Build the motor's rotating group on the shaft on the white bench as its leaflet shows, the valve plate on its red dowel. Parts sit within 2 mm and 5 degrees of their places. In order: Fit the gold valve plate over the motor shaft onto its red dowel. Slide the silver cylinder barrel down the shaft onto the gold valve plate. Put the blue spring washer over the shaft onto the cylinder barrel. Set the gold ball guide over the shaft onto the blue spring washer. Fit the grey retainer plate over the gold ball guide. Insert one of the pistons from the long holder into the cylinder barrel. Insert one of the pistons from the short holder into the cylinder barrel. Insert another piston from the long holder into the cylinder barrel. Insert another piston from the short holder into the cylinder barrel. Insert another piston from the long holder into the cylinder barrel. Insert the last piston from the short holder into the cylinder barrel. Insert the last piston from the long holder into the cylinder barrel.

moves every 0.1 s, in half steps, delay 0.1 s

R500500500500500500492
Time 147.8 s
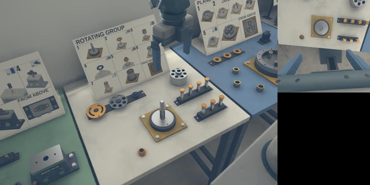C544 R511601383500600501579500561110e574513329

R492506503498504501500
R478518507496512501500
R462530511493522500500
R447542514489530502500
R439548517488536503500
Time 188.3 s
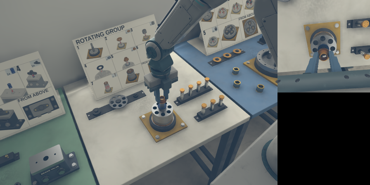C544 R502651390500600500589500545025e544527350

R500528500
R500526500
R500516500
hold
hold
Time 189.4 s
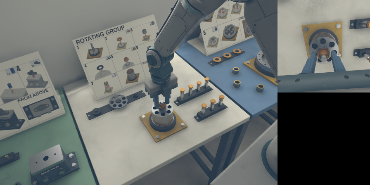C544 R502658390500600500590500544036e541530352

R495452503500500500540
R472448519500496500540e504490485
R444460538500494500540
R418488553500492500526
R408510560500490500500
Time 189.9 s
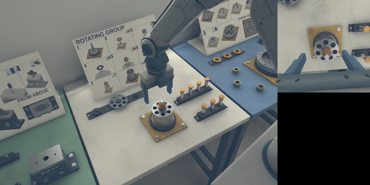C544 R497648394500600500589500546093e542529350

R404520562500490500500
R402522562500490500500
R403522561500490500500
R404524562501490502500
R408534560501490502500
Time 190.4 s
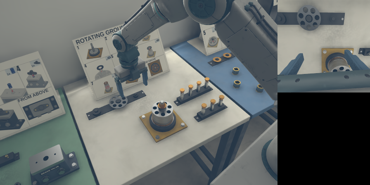C544 R472652409501600500584500554102e527545361

R415550553501490502500
R435574539
R457588526501496502500
R480580513
R493558504
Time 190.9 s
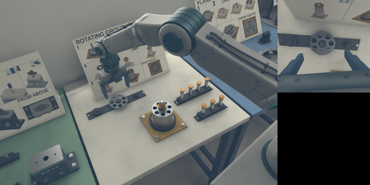C544 R454667421501600500581500559102e516571370

R500528500
R502510499
hold
hold
R500516500
R498534501
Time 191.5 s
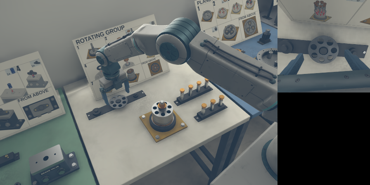C544 R453675421500600500581500559102e514577372

R498544501
R500536500
R500520500
hold
hold
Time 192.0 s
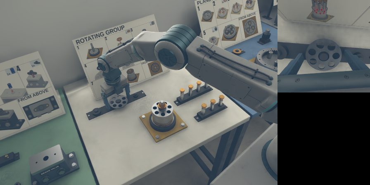C544 R453683421500600500581500559102e513582373

R500500500500500500471
hold
hold
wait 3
R500476500
R500450500
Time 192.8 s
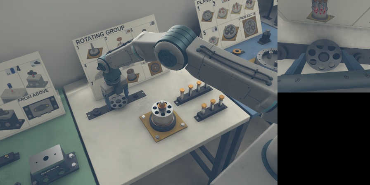C544 R453683421500600500581500559087e513582373

R500418500
R503402498
R512394492500502500500
R524396486500504500500
R547412473500510500500
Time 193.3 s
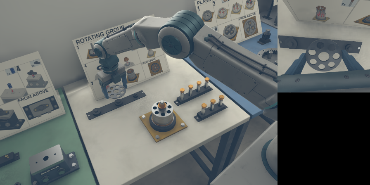C544 R454663421500600500581500559087e516569370

R567432460499514498500
R583460448499516498500
R590480444500518500500
R595494441500520500500
R595498441499520498500
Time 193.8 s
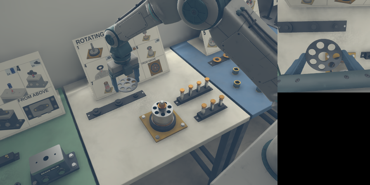C544 R470649410500600501587500549087e527545361

R595500441499518498500
R591500441499518498500
R587498443500518500500
R579500449500516500500
R556510465497510499500
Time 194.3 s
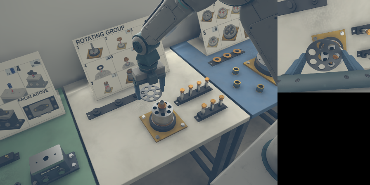C544 R494649395500600501594500534087e540530351

R533518480497506499500
R513514494
hold
hold
hold
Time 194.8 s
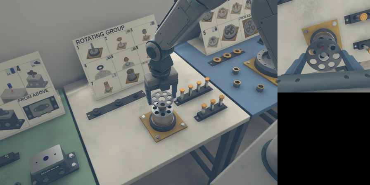C544 R502651390500600500596500529087e543527349

R500510500
R501520497500502500500
R501528497
R500528500
R501526502
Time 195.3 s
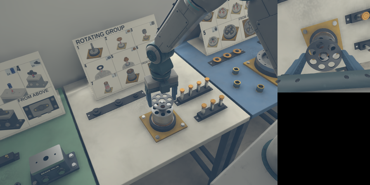C544 R502655390500600500596500528087e542529350

R500522500
R500514500
hold
hold
R500498500500500500511
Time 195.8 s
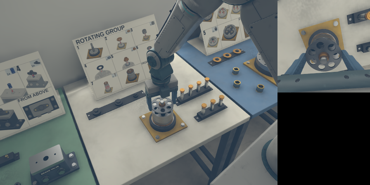C544 R502659390500600500596500528087e539531352

hold
hold
hold
R500496500
R500476500
R502454503
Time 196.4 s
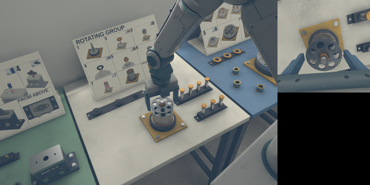C544 R502659390500600500596500528098e539531352

R517440518500502500500
R535442537500506500460
R554468562500512500460
R566498576500514500460
R572518584500516500466
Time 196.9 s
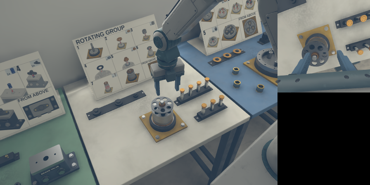C544 R510647399500600500597500523058e547526350

R572522584500516500500
R564536573500514500500
R552552559502510499500
R531558535
R513548515
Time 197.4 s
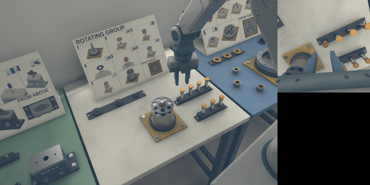C544 R526657417500600500599500512031e550531364

R502526503500502500500
R500510500
R500500500500500500500
hold
R500502500
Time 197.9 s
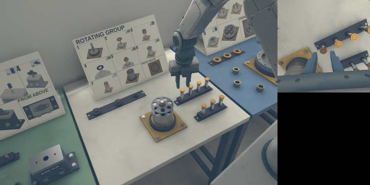C544 R526662418500600500599500511031e548535368

R498514501
R499526503
R499530503
R501526502
R501514502
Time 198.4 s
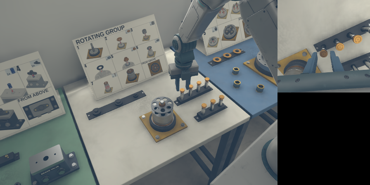C544 R526666419500600500599500511031e547537370

R500506500
hold
R500500500500500500469
hold
hold
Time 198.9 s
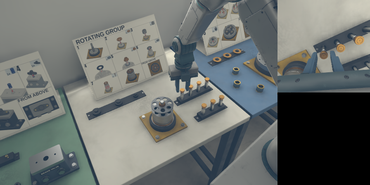C544 R526668419500600500599500511020e546538371

hold
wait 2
R500476500
R500452500
R499422498
R499404498
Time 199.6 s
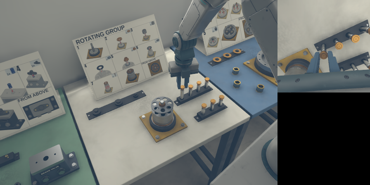C544 R526662419500600500599500511020e548536369

R499390498
R497390495
R476408475
R451434449
R431466426
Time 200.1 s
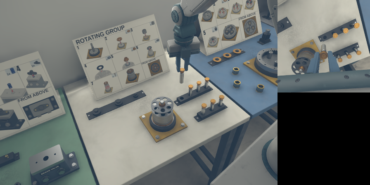C544 R523637416500600500599500511020e555524356

R425488421
R430504429
R444510442
R464520461
R482526481e479508495
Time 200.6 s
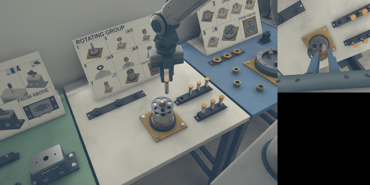C544 R507635398500600500599500511020e552522346

R494520494
R499508498
hold
hold
R502510503
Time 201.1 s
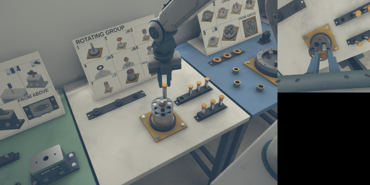C544 R505639396500600500599500511020e549523346

R502522503
R502532503
R498532501
R500532500
R500534500
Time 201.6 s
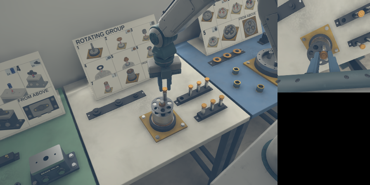C544 R505645397500600500599500511020e547525348

R500538500
R500544500
R501542502
R501536502
R501520502
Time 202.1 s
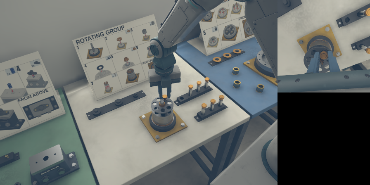C544 R505655397500600500599500511020e542530352

hold
hold
hold
R501500502502500499511
hold
hold
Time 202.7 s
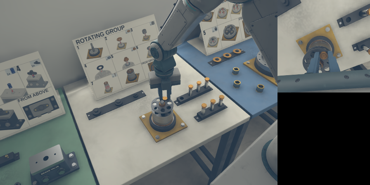C544 R505657397500600500599500511021e541531353

hold
R500486500
R500464500
R518450498499496503500
R552454494498488501500
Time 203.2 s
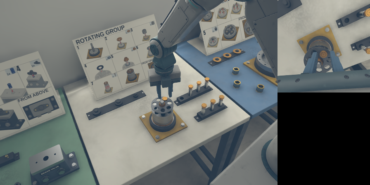C544 R506652397500600500599500512031e542529352

R583472494500480500500
R601494492500474500500
R607512490500472500500
R611518490499472498500
R604528493499474498500
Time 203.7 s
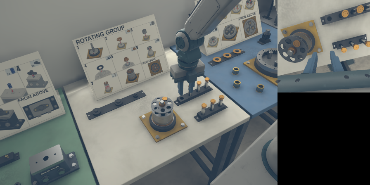C544 R528649395499600500595500531031e556522350

R588544494500478500500
R562556495500484500500
R532554498
R512536499
R503518501
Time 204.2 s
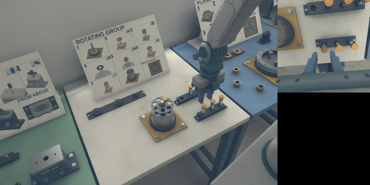C544 R544660394499600500590500544031e561523357

hold
hold
hold
R500512500500498500500
R499526503
R499532503
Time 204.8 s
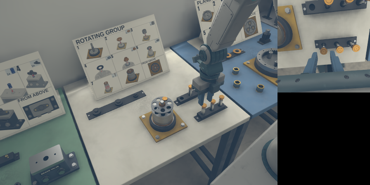C544 R545663394500600500589500545031e560524360

R499526503
R500514500
R500506500
hold
R500500500500500500469
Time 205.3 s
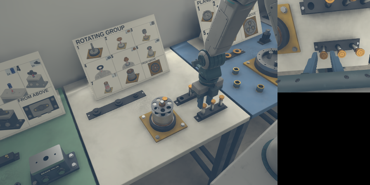C544 R544668395500600500589500545031e558528364

hold
hold
hold
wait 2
R500476500
R500452500
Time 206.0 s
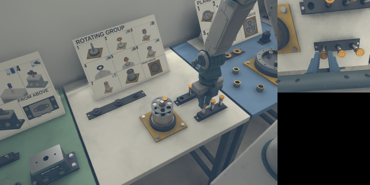C544 R544668395500600500589500545020e558528364

R500422500
R499406498
R493392497
R484392494
R455410487
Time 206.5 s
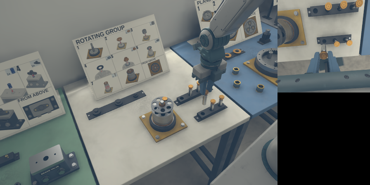C544 R544646394500600501589500545020e566518349

R423434479
R400466473
R392488472
R391500470
R391500470
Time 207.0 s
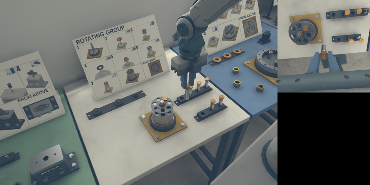C544 R523634388500600500589500545020e566516340

R402504472
R422510478
R452520486
R477526494
R492518498
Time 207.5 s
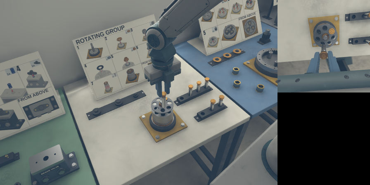C544 R503637383500600500589500545020e555520342

R498506501
hold
hold
hold
R502512499
R502524499
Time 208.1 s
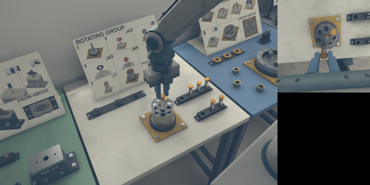C544 R502639383500600500589500545020e553520343

R500532500
R499532503
R503532501
R502532499
R500536500
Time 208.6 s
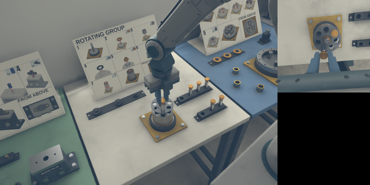C544 R502646383500600500589500545020e549523346

R500542500
R500542500
R500536500
R500520500
hold
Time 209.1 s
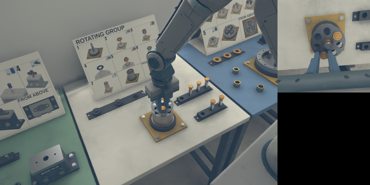C544 R502656383499600500589501545020e544527350

hold
R501500502500500500511
hold
R500500500
hold
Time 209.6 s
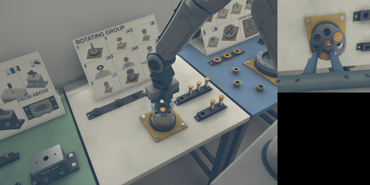C544 R502657383500600500589501545031e544528350

R500496500
R500476500
R503454505
R523448528
R547460555
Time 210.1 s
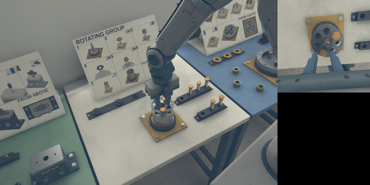C544 R503651383499600500589500545031e546526348

R564484577
R570502586
R574512588
R574512588
R574512588
